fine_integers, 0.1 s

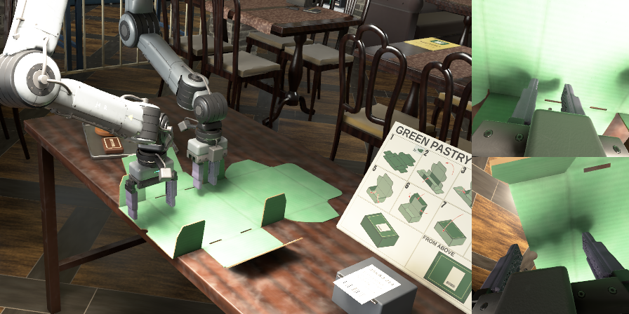R 185 -166 823, 3 3 -100, 72 69 4, 94. L 289 -2 821, 0 0 -100, -72 -69 0, 38. Base. Camera 441 -1364 1545, -5 90 -43, 99 10 9
18484,-16608,82288,12293,28739,614,9368,28927,-245,82130,-28877,12286,11,3800,0,0,0

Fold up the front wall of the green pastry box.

18398,-16659,81788,12295,28737,614,9368,28891,-382,81330,-28877,12286,10,3800,-1,0,1
